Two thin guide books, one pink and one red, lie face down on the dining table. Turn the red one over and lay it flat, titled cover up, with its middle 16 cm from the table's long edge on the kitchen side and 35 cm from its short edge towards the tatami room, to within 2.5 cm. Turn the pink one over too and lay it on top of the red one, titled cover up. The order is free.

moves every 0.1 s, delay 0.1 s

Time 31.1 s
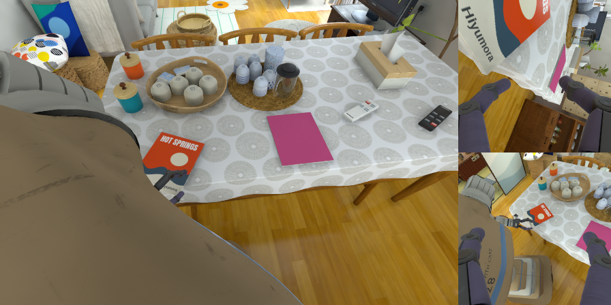C556 R551508283435559548570523568126t500426646i500574647e611495199 L472642319559548565521413545066t500542646i500459646e394574290 E547555

L567499513490496499500t500512500i500487500
L569502515490496499500t500506500i500494500
L571505516489496499500t500513500i500487500
L570507516490496500500t500505500i500495500
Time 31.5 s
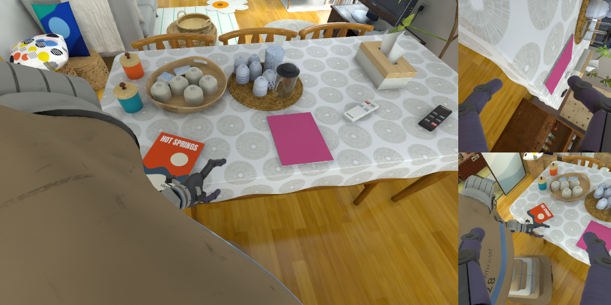C556 R551508283435559548570523568126t500426646i500574647e611495199 L501643326556556561516420558089t500553646i500447647e409593287 E547555

L570509518490496500500t500511500i500486500
L567511518490496500500t500503500i500496500
L565513518491496500500t500514500i500486500
L560514518491496500500t500509501
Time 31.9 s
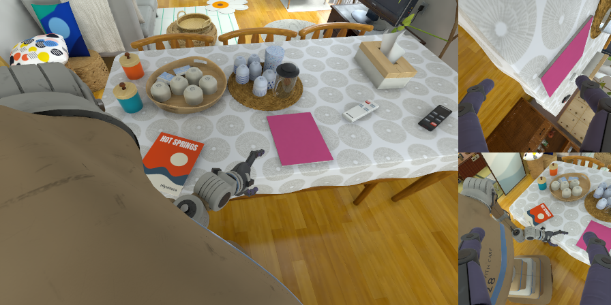C556 R551508283435559548570523568126t500426646i500574647e611495199 L531648333553564556512429570111t500564646i500436647e438609287 E547555

L555516518492496500500
L547517518493496500500t500503500
L539517516494497500500
L531516514495497500500t500501499
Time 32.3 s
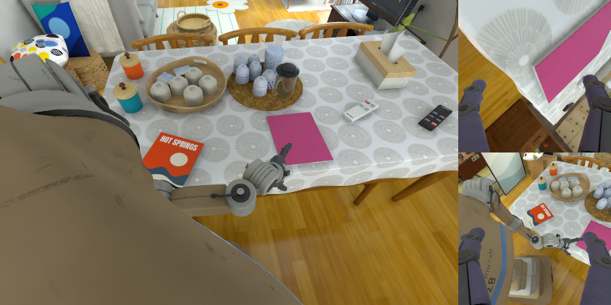C556 R551508283435559548570523568126t500426646i500574647e611495199 L555655341549570552507437578126t500573647i500426647e464611292 E547555

L524516512497498500500
L515513509498499500500
L505507505
hold
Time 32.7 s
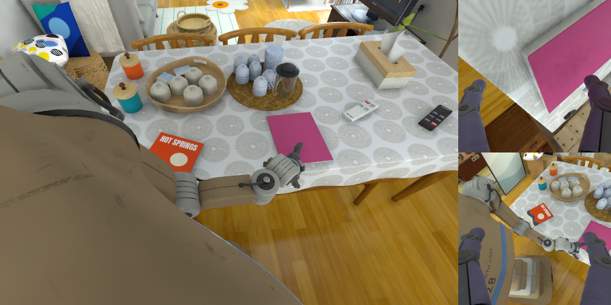C556 R551508282435559548570523568126t500426646i500574647e610495199 L566662347547573549505442581126t500574646i500426647e476609295 E547555

hold
hold
hold
L498504500
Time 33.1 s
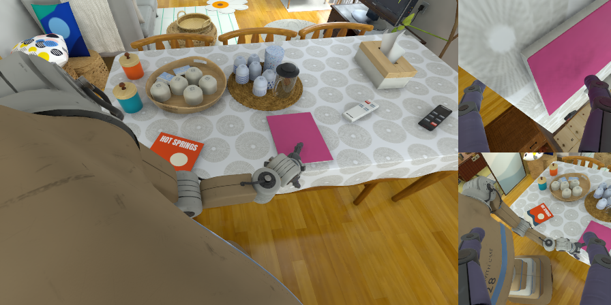C556 R551508282435559548570523568126t500426646i500574647e611495199 L567662347547573549505442581126t500574646i500426647e477609295 E547555

L497508500
L497508500
L497507500
L495507498501501500500
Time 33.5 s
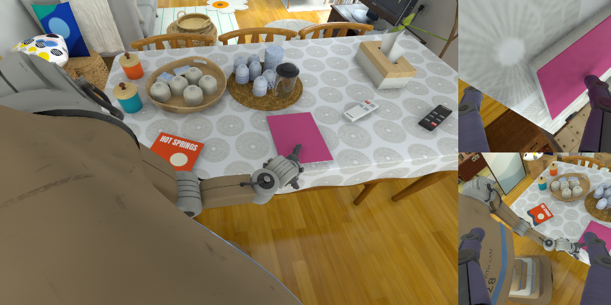C556 R551508282435559548570523568126t500426646i500574647e610495199 L566665347547573549505442581126t500574646i500426647e477609295 E547555

L490507496
L482507493502501500500
L474506489503502500500t500494503e476506490
L467506486504502501500t500492504e470506488
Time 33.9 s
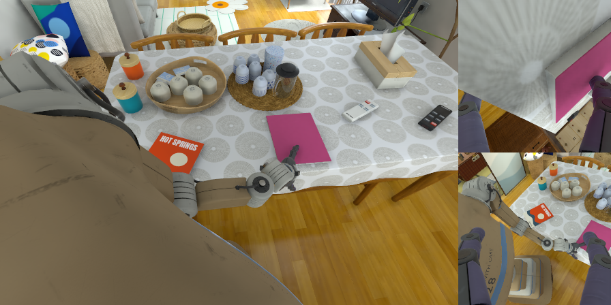C556 R551508282435559548570523568126t500426646i500574647e610495199 L563667346549571551507439579126t500580643i500426647e473610294 E547555

L464505484505502500500t500490505e465505488
L461506483506503500500t500488505e462503489
L458506483507503501500t500487506
L456507482508503501500t500486506
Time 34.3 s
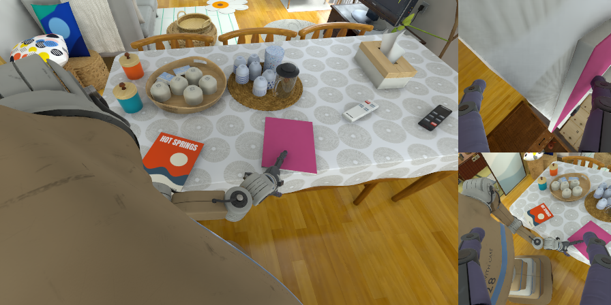C556 R551508282435559548570523568126t500426646i500574647e611495199 L550669340551567554511433573126t500581644i500426647e459612290 E547556

L456507482508503501500t500485506
L456507482508503501500t500484505
L456507483509503501500t500483505
L457508484509503501500t500483505
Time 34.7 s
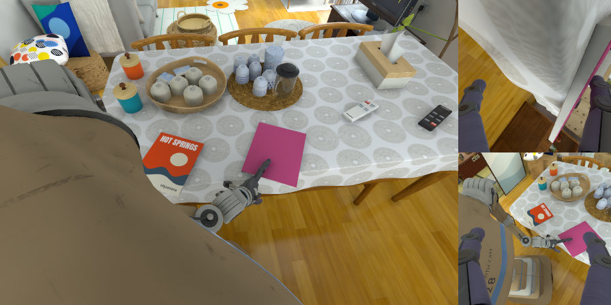C556 R551508283435559548570523568126t500426646i500574647e611495199 L533670333554560559516424563126t500579644i500426647e443610286 E547555

L459508485509503502500t500489504i500505500
L461507486510503502500t500488504i500510503
L463506488510503502500t500489504
L469502490509502502500
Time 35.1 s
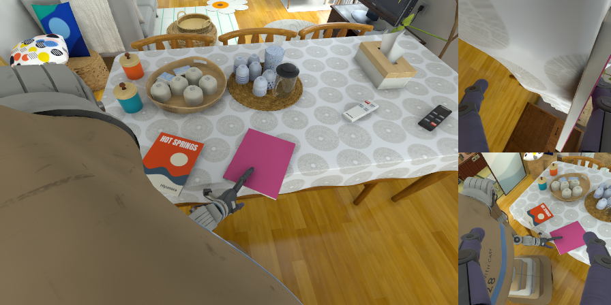C556 R551508283435559548570523568126t500426646i500574647e611495199 L517672328556551565521415549126t500579644i500431648e431607283 E547555

L475497493509502502500
L484487500509502502500t500490504
L494478505508502501500t500492503i500502500
L500483504505501501500t500495501i500502500
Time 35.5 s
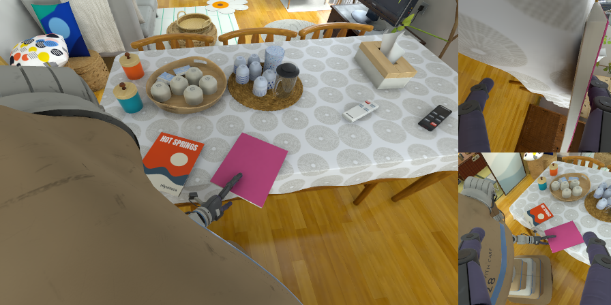C556 R551508283435559548570523568126t500426646i500574647e611495199 L507670326558544569525410536118t500571647i500436650e426604281 E547555

L500493502t500496501i500504501
Lt500501498i500496497
Lt500494498i500503497
Lt500495498
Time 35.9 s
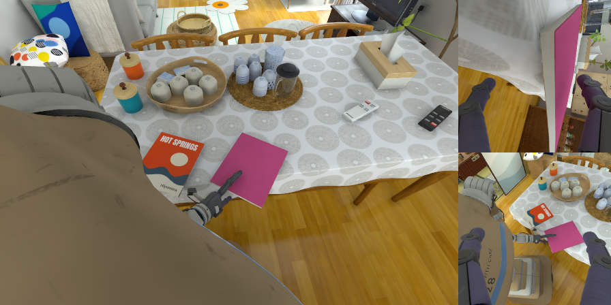C556 R551508283435559548570523568126t500426646i500574647e611495199 L507666327558542570527409532111t500566648i500438650e424604282 E547555

Lt500488501i500513502
L500498499t500498499i500501499
Lt500494501i500511501
Lt500484500i500526498
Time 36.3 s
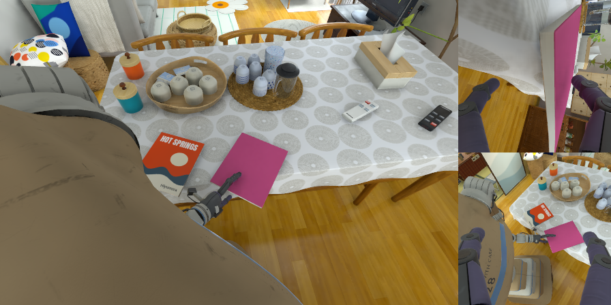C556 R551508283435559548570523568126t500426646i500574647e611495199 L508666327558541570526409532095t500557647i500445649e425604282 E547555

L500499499t500498500i500503500
Lt500507498i500488498
Lt500513498
Lt500507499
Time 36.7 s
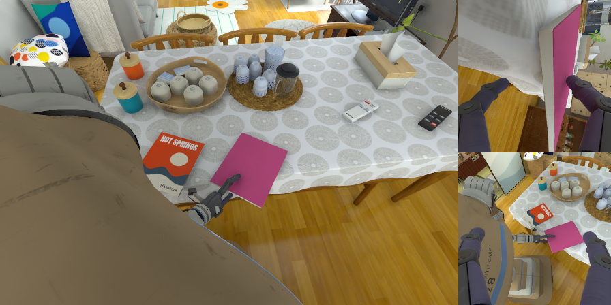C556 R551508283435559548570523568126t500426646i500574647e611495199 L508666327558541570526409532084t500553647i500453648e425604282 E547555

Lt500502500
hold
Lt500499500
Lt500496500i500501500
L501497499502499498500t500492500i500507501
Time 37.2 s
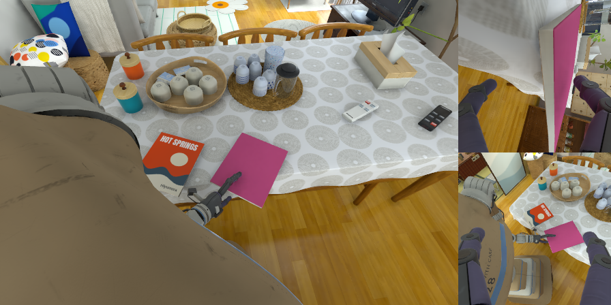C556 R551508283435559548570523568126t500426646i500574647e611495199 L508666327558541570526409532102t500560646i500441646e425604282 E547555

L503495499503499497500t500496500i500504500
L504495498504499497500t500497500i500505500
L504495498505498497500t500495500i500508500
L504495497505498496500t500492500i500505500
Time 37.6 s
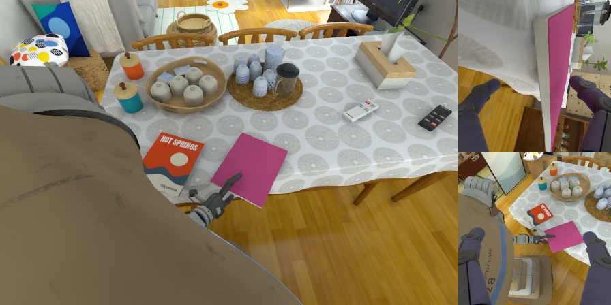C556 R551508283435559548570523568126t500426646i500574647e611495199 L509664327558536573522407528091t500554646i500447647e426604280 E547555

L504494497506498495500t500492500i500509500
L503494497506498495500t500493500i500505500
L504495496506499496500t500494500i500509500
L503495497506498496500t500494500i500511500
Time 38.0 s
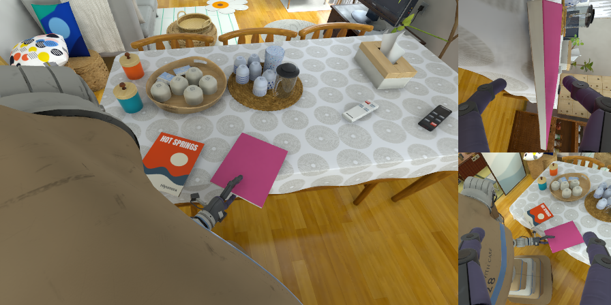C556 R551508283435559548570523568126t500426646i500574647e611495199 L511662326558526577515403521073t500544646i500455647e431606276 E547555

L503494498506498495500t500494500i500512500
L502494499506498495500t500489500i500511500
L502495500506499496500t500495499i500506499
L501495501505498496500t500486497i500519495
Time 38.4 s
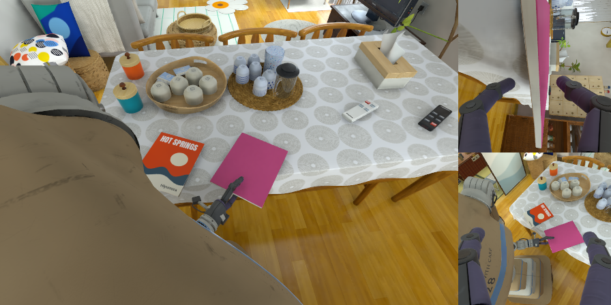C556 R551508283435559548570523568126t500426646i500574647e611495199 L512660325557515581509401512051t500535646i500467647e437607272 E547555

L501496501505498496500t500492500i500508500
L500497501504499497500t500490501i500509501
L500497501504499498500t500493501i500501502
Lt500496501i500503501
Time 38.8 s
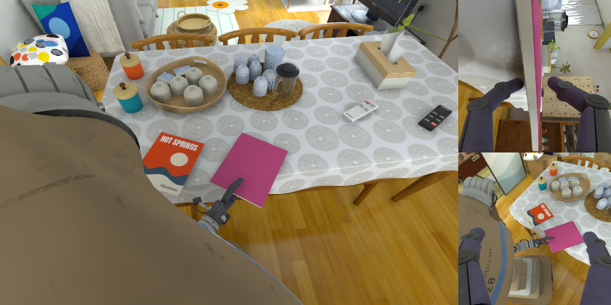C556 R551508283435559548570523568126t500426646i500574647e611495199 L512659326556507582504400506029t500524646i500478646e442608270 E547555

L500498499501500499500t500498499i500504499
Lt500492497i500514495
L499499500t500497499i500504499
Lt500490497i500512495
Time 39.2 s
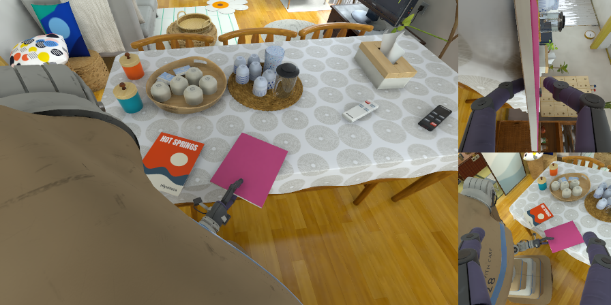C556 R551508283435559548570523568126t500426646i500574647e611495199 L513658326556505583503400504014t500517644i500486644e444609270 E547555

L499498500t500500502i500494503
Lt500500502
Lt500502501i500500501
Lt500488495i500520492
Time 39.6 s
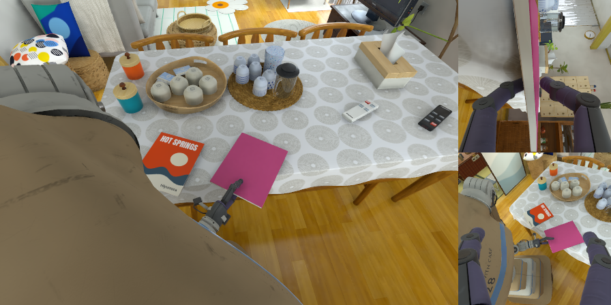C556 R551508283435559548570523568126t500426646i500574647e611495199 L513658326556505583503400504015t500515646i500483646e444609270 E547555

Lt500478489i500534482
Lt500499502i500496502
Lt500496499i500508497
Lt500487494i500522489
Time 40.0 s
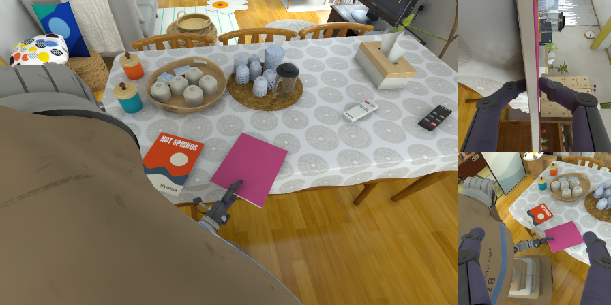C556 R551508283435559548570523568126t500426646i500574647e611495199 L513658326556505583503400504007t500511645i500488645e444609270 E547555

Lt500478487i500535477
Li500534478
Lt500478487i500535478
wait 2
L496489499495500491500t500478488
L492479498490499482500
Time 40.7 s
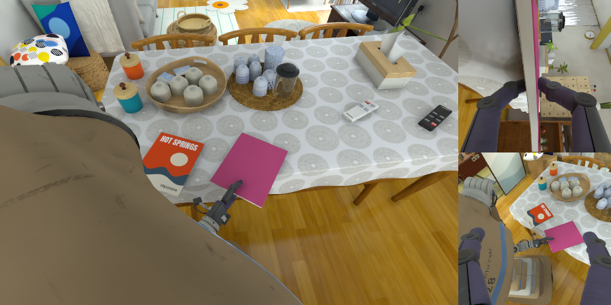C556 R551508283435559548570523568126t500426646i500574647e611495199 L513658326556505583503400504003t500510644i500490645e444609270 E547555

L488472498487499476500
L485468497484499471500
L481467497483499467500
L477469497482498464500
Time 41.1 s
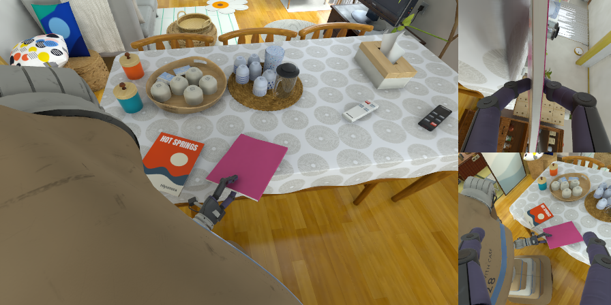C556 R551508283435559548570523568126t500426646i500574647e611495199 L508648325556502583470407523003t500510644i500490645e432605269 E547555

L473473496480497461500
L470479495479496459500
L468487495478495457500
L466494494478495455500
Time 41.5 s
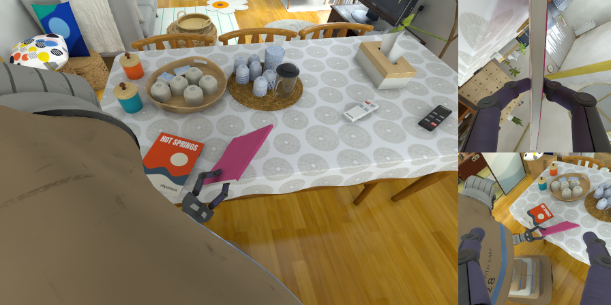C556 R551508283435559548570523568126t500426646i500574647e611495199 L497636324552497585426448543003t500510644i500490645e422599264 E547555

L464498494478494454500
L461499493478494452500
L461497493479493453500
L461494494480494455500
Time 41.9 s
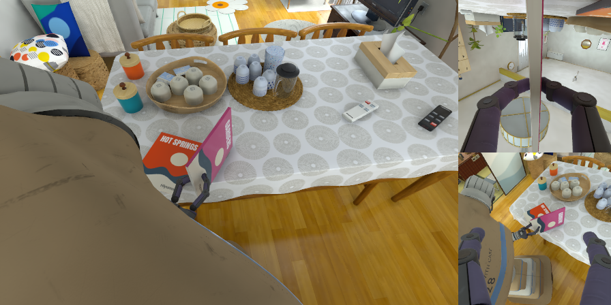C556 R551508283435559548570523568126t500426646i500574647e611495199 L481635322541494591411520542003t500510644i500490645e421592252 E547555

L460490494481494455500
L461487494482494457500
L463487494484495461500
L463487494485495462500
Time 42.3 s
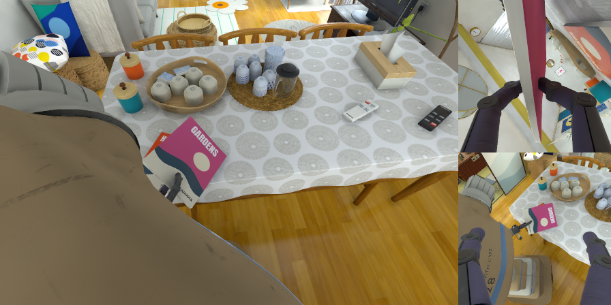C556 R551508283435559548570523568126t500426646i500574647e611495199 L465632319529497596442579520003t500510644i500490645e419582242 E547555

L465490495487496466500
L467493495489496471500e482486506
L471497496493497479500t500480489i500537475e479497518
L475502497496498486500e486502516
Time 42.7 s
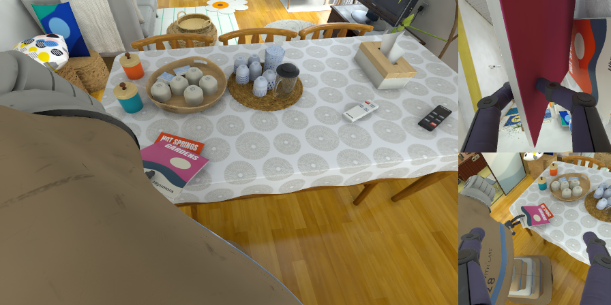C556 R551508283435559548570523568126t500426646i500574647e611495200 L450628317524504597486599499003t500508643i500489646e413572239 E547555

L481510497e499508508
L485517498500500498500
L491523499
L497528500
